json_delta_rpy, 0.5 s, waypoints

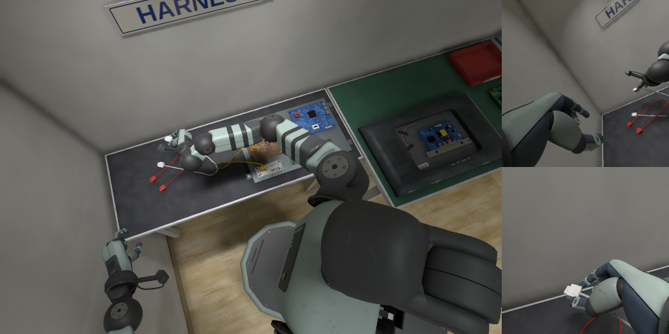R 641 -262 118, 76 6 -65, 4 -100 -4, 10, tips 12 23 105, 13 53 106, 6 37 55, -8 35 49. L 522 97 294, 20 -46 -86, -81 41 -41, 21, tips 13 -16 104, 13 -63 105, 5 -37 62, -8 -34 55. Base. Camera 218 43 985, 11 -33 -94, -94 -35 1

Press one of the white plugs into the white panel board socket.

{"right": {"position": {"x": -0.1, "y": -0.4, "z": 0.1}, "grip": 0.00, "thumb": {"thumb_x": 0.9, "thumb_y": 8.1, "thumb_z": -1.9}, "index": {"index_x": 1.2, "index_y": -8.4, "index_z": -2.3}, "middle": {"middle_x": -0.1, "middle_y": 0.0, "middle_z": -0.6}, "ring": {"ring_x": 0.0, "ring_y": -0.6, "ring_z": -0.5}}, "left": {"position": {"x": -0.4, "y": -0.2, "z": 0.2}, "thumb": {"thumb_x": 0.2, "thumb_y": -0.3, "thumb_z": 0.0}, "index": {"index_x": -0.1, "index_y": 0.0, "index_z": 0.0}, "middle": {"middle_x": -0.1, "middle_y": -0.2, "middle_z": 0.3}, "ring": {"ring_x": 0.0, "ring_y": 0.3, "ring_z": 0.6}}, "base": {"forward": -59.7, "left": 6.3, "turn_left": -3.1}}
